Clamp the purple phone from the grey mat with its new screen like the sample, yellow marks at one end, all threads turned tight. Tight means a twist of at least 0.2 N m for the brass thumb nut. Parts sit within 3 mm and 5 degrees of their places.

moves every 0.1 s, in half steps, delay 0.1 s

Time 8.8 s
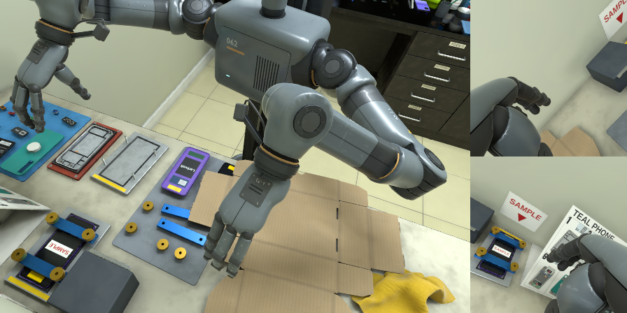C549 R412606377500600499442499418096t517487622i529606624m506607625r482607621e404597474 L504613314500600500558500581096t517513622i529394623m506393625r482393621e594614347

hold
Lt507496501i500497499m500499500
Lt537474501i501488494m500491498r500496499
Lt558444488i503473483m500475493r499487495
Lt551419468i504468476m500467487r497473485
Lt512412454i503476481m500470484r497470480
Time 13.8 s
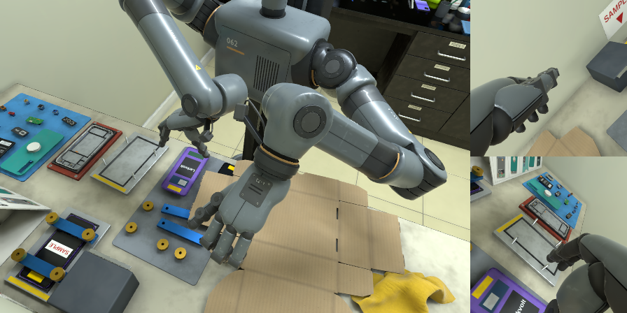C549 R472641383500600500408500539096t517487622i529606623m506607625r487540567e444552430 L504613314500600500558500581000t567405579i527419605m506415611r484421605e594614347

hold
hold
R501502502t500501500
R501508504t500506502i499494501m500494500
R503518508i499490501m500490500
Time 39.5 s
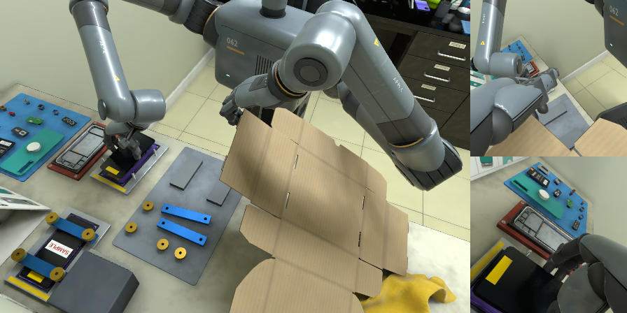C549 R430659392504600497411505545058t516511624i527586625m506586625r486543556e418566450 L517598366522597512587486452000t567405579i527419605m506415611r484421605e595604347

R498512501496500495500
hold
R500500500
hold
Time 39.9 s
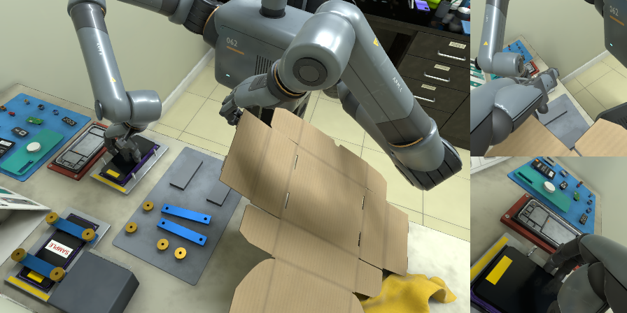C549 R429662393506600495411508545058t516511624i527586625m506586625r486543556e417567451 L517598366522597512587486452000t567405579i527419605m506415611r484421606e595604347

hold
hold
hold
R501500502
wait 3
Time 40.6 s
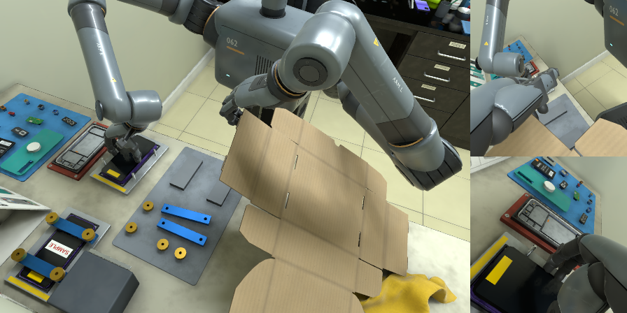C549 R429662393506600495411508545058t516511624i527586625m506586625r486543556e417567451 L517598366522597512587486452000t567405579i527419605m506415611r484421606e595604347

R500502500499500496500
R500506500498500494500t502513499i500494500m500494500 Lr500501499
Rt501504500i500498500m500498500
Rt500499500i500501500m500501500
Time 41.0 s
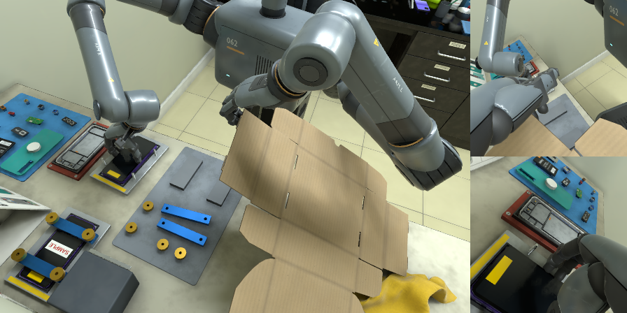C549 R429663393509599494411511545058t517511624i527586625m506586625r486543556e416568452 L517598366522597512587486452000t567405579i527419605m506415611r484422605e595604347

Rt500499500i500502500m500502500
Rt500498500i500502500m500503500
Rt500497500i500503500m500503500
Rt500492500i501506500m500506500r500499502 Lr500499500
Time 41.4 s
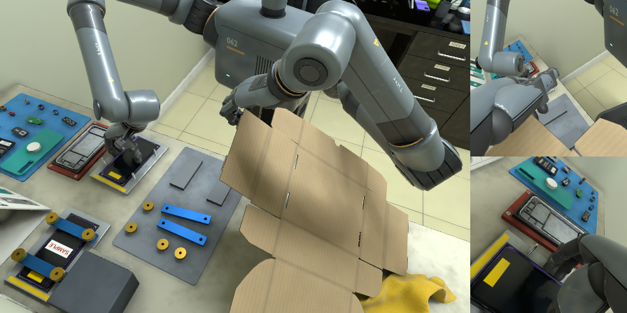C549 R429663393509599494411511545062t517510624i527588625m506588625r486543556e416568452 L517598366522597512587486452000t567405579i527419605m506415611r484422605e595604347

Rt500487500i501511500m500511500r500499505
Rt500487499m500511500r500497506 Lr500499501
Rm500506500r500498506
Rr500499505
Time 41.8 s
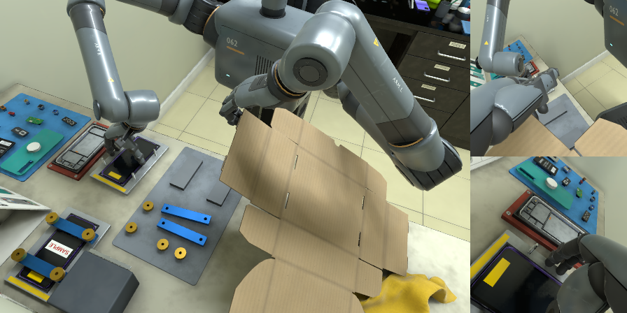C549 R429663393509599494411511545086t516497624i528599625m506599625r487540562e416568452 L517598366522597512587486452000t567405579i527419605m506415611r484420606e595604347

Rr500500504 Lr500501500
hold
hold
R502492499501500502500
R503486498504500505500
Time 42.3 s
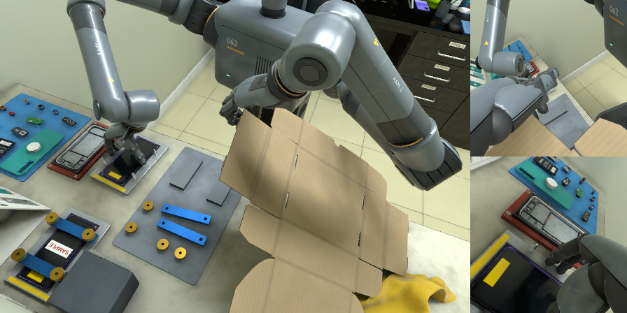C549 R429663393509599494411511545089t516494623i528599625m506600625r487540566e416568452 L517598366522597512587486452000t567405579i527419605m506415611r484421606e595604347

R509490496508500511500 Lr500501499
R512496496509500516500
R509500496505500511500
hold
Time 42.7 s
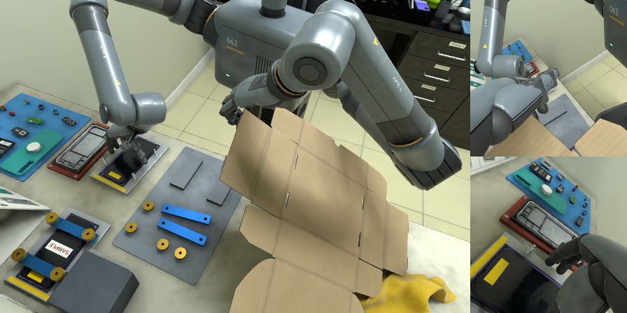C549 R431661392501600499411501545089t516494623i528599625m506600625r487540566e419567446 L517598366522597512587486452000t567405579i527419605m506415611r484421605e595604347

hold
Rt500504500i500497500m500498500
Rt500510500i499492500m500492500
Rt500513500i499489500m500489500
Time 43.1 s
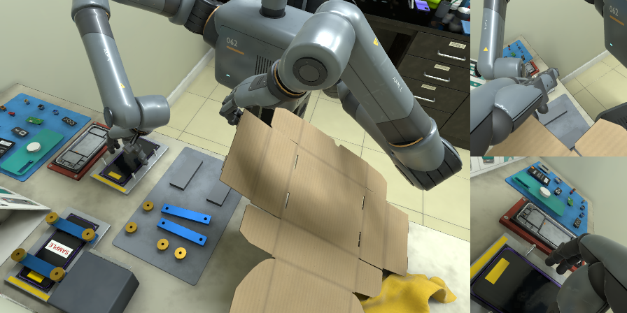C549 R431661392500600499411500546085t516497623i528597625m506599625r487540566e419567446 L517598366522597512587486452000t567405579i527419605m506415611r484421605e595604347

Rt500513500i499489500m500489500
Rt500513500i499489500m500488500
Rt500506500i499489500m500488500
Rt500504500i500496500m500495500 Lr500500501
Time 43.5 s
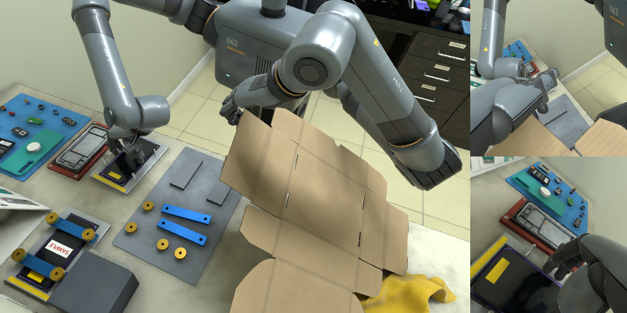C549 R431661392500600499411500546058t516511623i527585625m506586625r487540566e419567446 L517598366522597512587486452000t567405579i527419605m506415611r484421605e595604347

Rt500503500i500496500m500495500
Rt500501500i500499500m500498500
Rt501506500i500495500m500495499r500500499
Rt501500500i500499500m500499500r500500501
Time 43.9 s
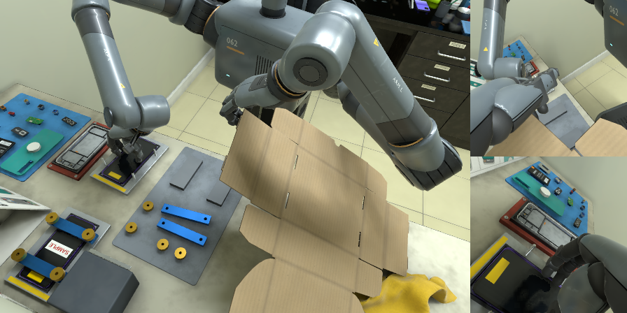C549 R431661392500600499411500546046t517515624i526578625m506578625r487540566e419567446 L517598366522597512587486452000t567405579i527419605m506415611r484421606e595604347

R500504500t500506499i500496499m500497499r500500499 Lr500500499
R500508500t500499500i500501500m500501500r500500501
R500508500
R500508500
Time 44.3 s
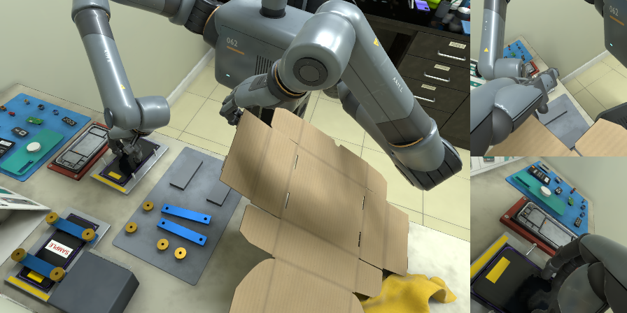C549 R431662392500600499411500546040t517519623i526575624m506575624r487540566e419567446 L517598366522597512587486452000t567405579i527419605m506415611r484421606e595604347

R500504503
R498504504
R497504502
R497504502t499499500
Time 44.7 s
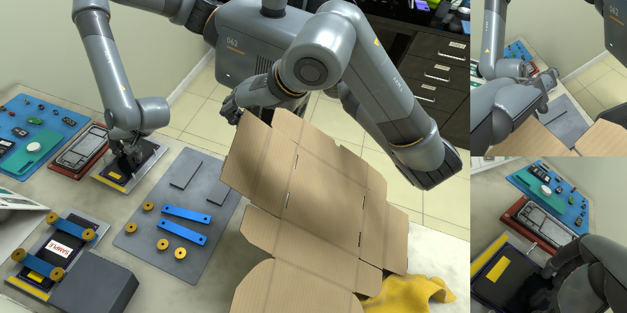C549 R431662392500600499411501546043t517517623i526577625m506577624r487540567e419567446 L517598366522597512587486452000t567405579i527419605m506415611r484421605e595604347

R497504502
R497504502
R498500504
R498496504t499501500
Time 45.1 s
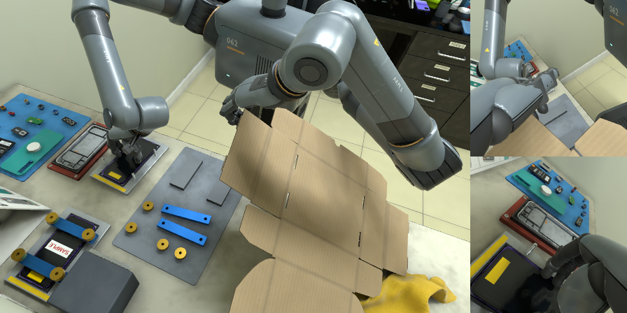C549 R430663393500600499411501546045t517515623i526577625m506577624r487540567e419567446 L517598366522597512587486452000t567405579i527419605m506415611r484421605e595604347

R498494501t499502500
R500492500t500501500
hold
hold
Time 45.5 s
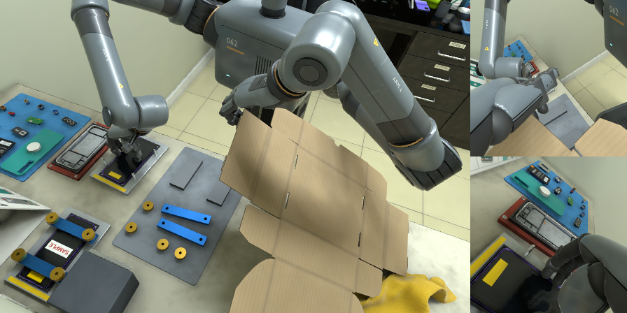C549 R430661393500600499411500546044t516516623i526577625m506577624r487540567e419567447 L517598366522597512587486452000t567405579i527419605m506415611r484421605e595604347

Lr500501500
hold
R502500499
R503502498 Lr500500501
R505504496
R505506496
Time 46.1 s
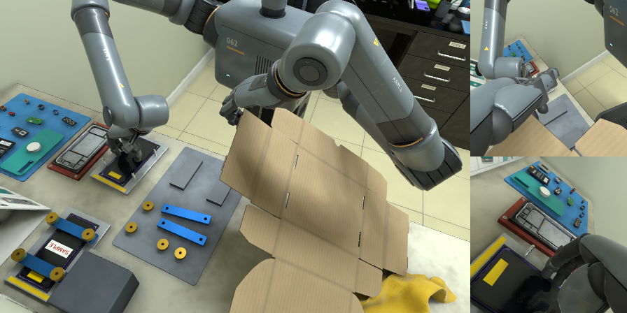C549 R430662393500600499411500546044t516516623i526577625m506577624r487540567e419567446 L517598366522597512587486452000t567405579i527419605m506415611r484421606e595604347

R502508499
R498506501 Lr500500499
R497504502502498499500
R495504504
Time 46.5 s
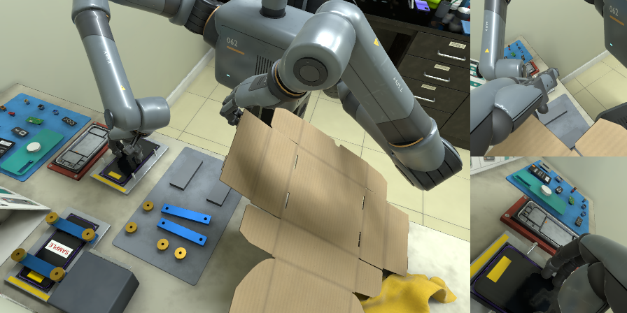C549 R431662392500600499411501546044t516516623i526577625m506577624r487540567e419567446 L517598366522597512587486452000t567405579i527419605m506415611r484421606e595604347

R494504502 Lr500501500
R497502502
R497498502
R498494501t501503500
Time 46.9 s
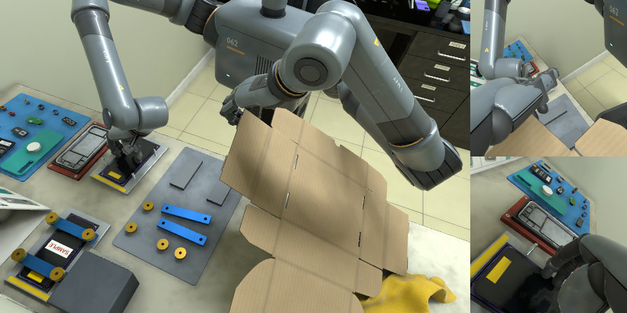C549 R430663392501600500411501545045t516515623i526577625m506577624r487540567e419568446 L517598366522597512587486452000t567405579i527419605m506415611r484421606e595604347

R500492500t500501500
hold
hold
Lr500500499
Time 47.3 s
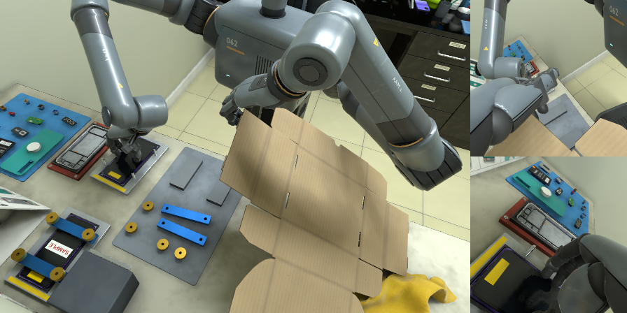C549 R430661393501600500411501545044t517517623i526577625m506577624r487540567e419567447 L517598366522597512587486452000t567405579i527419605m506415611r484421606e595604347

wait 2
R503502500
R506504498
R504506499
R500508500 Lr500500501
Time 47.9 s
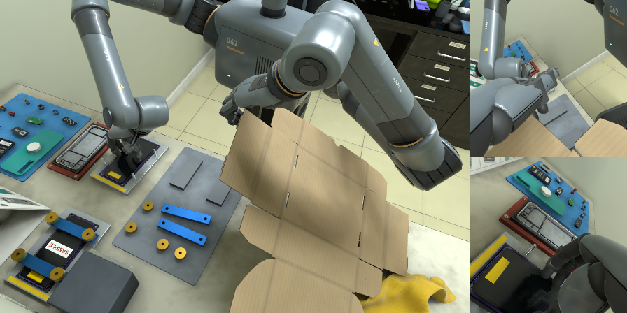C549 R431662392501600500411500545044t517517623i526577625m506577624r487540567e419567446 L517598366522597512587486452000t567405579i527419605m506415611r484421605e595604347

hold
R497504502
hold
R497504502
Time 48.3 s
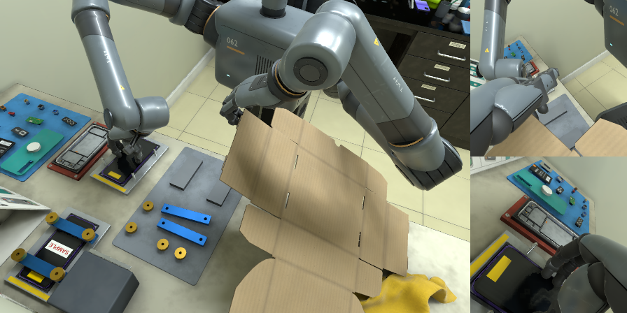C549 R431663392501600500411501545044t516516623i526577625m506577624r487540567e419568446 L517598366522597512587486452000t567405579i527419605m506415611r484421606e595604347

R497502502
R498498501t501501500e506492498
R498494501
R500492500 Lr500500499
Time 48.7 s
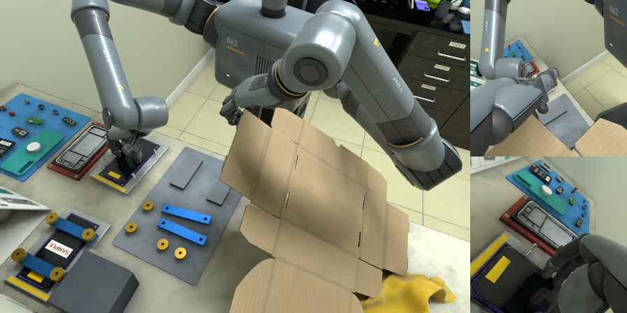C549 R430662393501600500411501545044t517516623i526577625m506577624r487540567e419566446 L517598366522597512587486452000t567405579i527419605m506415611r484421606e595604347

hold
hold
hold
R500484500
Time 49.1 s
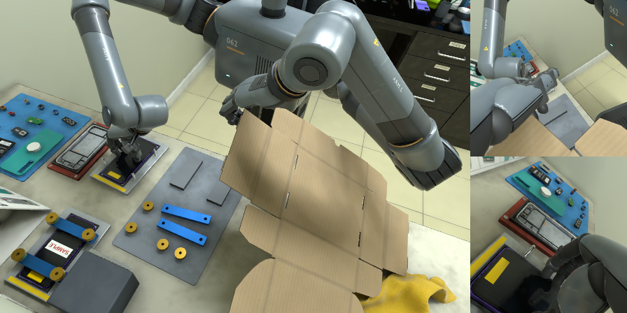C549 R430661393501600500411501545044t517516623i526577625m506577624r487540567e419566447 L517598366522597512587486452000t567405579i527419605m506415611r484421605e595604347

R502464499500498500500t500501500i500499500
R510442490498486501500m500499500
R525432477500470500500 Lr500501500
R549454452500446500500
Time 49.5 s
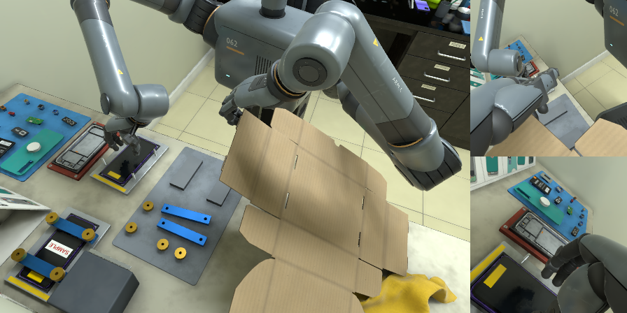C549 R432652391500600499407501538043t517517623i526576625m506576624r487540567e420563449 L517598366522597512587486452000t567405579i527419605m506415611r484421605e595604347

R571482431500422500500 L502500499
R581498421500410500500e527488465
R584500419499406498500e523492471 Lr500500501
R583500420499406498500e517500475
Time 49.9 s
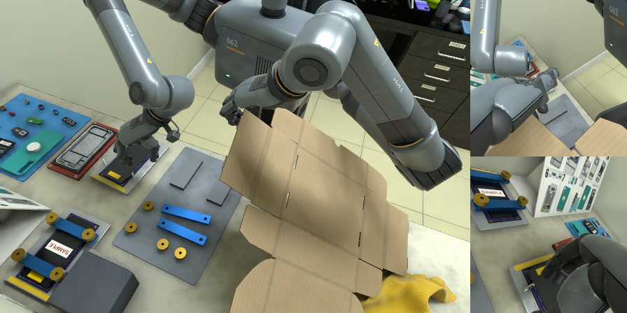C549 R447648376500600501402500480042t517517623i526576625m506576624r487540567e425559445 L517598366522597512587486452000t567405579i527419605m506415611r484421605e595604347

R581500421499408498500
R581502421499408498500
R582504423498410497500
R584516429498420497500
